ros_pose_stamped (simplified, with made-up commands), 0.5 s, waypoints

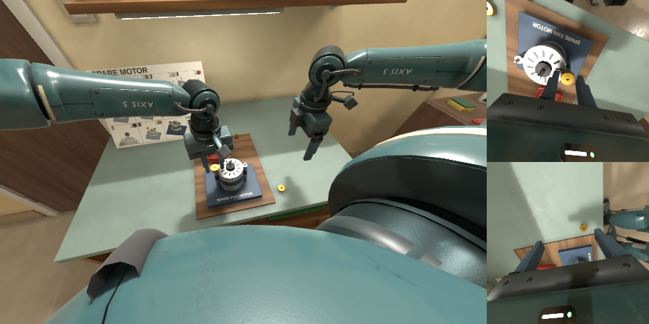R 324 -358 172, 0 -1 -100, -96 29 0, 97. L 399 -111 132, 0 0 -100, 17 98 0, 32. Base. Head -29 50. Camera 97 -38 507, 56 -32 -76, -49 -87 0
right_pose: {position: {x: 0.3237, y: -0.3578, z: 0.1722}, orientation: {x: 0.597, y: -0.802, z: 0.004, w: 0.002}}
right_gripper: {position: 0.0970}
left_pose: {position: {x: 0.3991, y: -0.1113, z: 0.1321}, orientation: {x: -0.088, y: -0.996, z: 0.001, w: 0.000}}
left_gripper: {position: 0.0322}
base: {forward: 0.0000, left: 0.0000, turn_left: 0.000}
head: {pan: -0.514, tilt: 0.870}

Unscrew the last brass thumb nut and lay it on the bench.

right_pose: {position: {x: 0.3238, y: -0.3576, z: 0.1721}, orientation: {x: 0.597, y: -0.802, z: 0.004, w: 0.002}}
left_pose: {position: {x: 0.3991, y: -0.1111, z: 0.1310}, orientation: {x: -0.643, y: -0.766, z: 0.000, w: 0.001}}
head: {pan: -0.513, tilt: 0.869}
